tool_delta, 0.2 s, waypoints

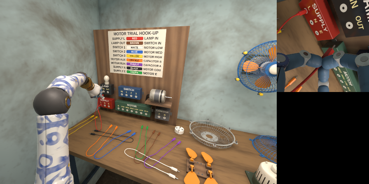R -269 335 850, 20 69 69, 92 -37 11, 2, tips 0 -9 132, 6 3 130, -9 6 132. Base. Camera 547, 1 33 94, 100 -2 0

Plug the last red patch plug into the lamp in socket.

R535476511493502505498t500505497i498499498m506495495
